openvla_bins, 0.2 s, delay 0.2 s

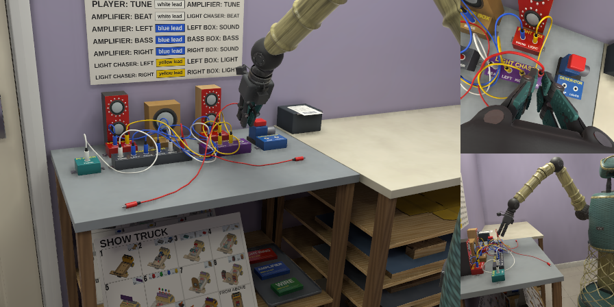R 47 -107 1442, -22 67 71, 91 -12 40, 11. Base. Camera 503, 3 -94 -34

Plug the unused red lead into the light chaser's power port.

127 140 133 128 128 128 0 128 128 128
